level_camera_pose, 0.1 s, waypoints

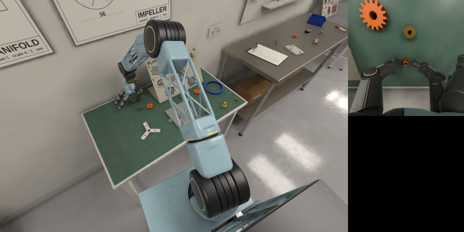R -285 842 791, -4 100 -2, -82 -4 -57, 26, tips 0 -26 176, 30 125 157, 0 24 178, -30 125 157. Camera 868, 0 79 61, 100 0 0
R429710448496600498418496443026t500500500i500500500m500500500r500500500

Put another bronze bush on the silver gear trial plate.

R429710448496600498418496443025t500501500m500499500
